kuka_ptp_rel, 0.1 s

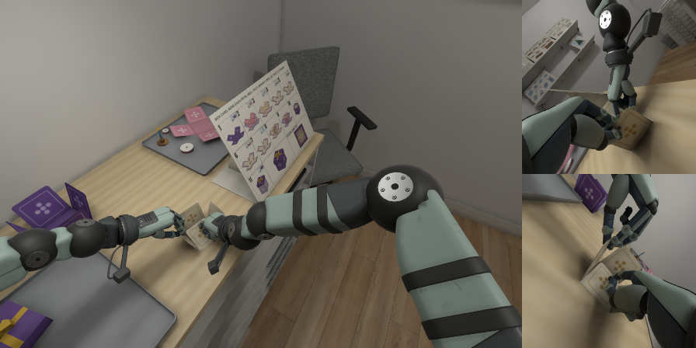R joints 102 -8 55 91 23 22 -45, 459 175 8, 9 11 -99, 63 76 14, 0, tips 28 66 79, 24 93 102, 5 34 54, -8 31 49. L joints 61 91 98 125 15 -3 -107, 435 254 66, 29 -25 -92, -65 65 -38, 0, tips 13 -32 104, 20 -42 105, 5 -40 105, -8 -36 47. Torso joints 737. Base. Camera 134 13 611, 69 8 -72, 12 -99 0

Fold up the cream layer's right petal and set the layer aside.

R: PTP_REL {A1 1.06, A2 0.62, A3 0.56, A4 1.81, A5 0.73, A6 0.43, A7 0.85}
L: GRIP(0.4)
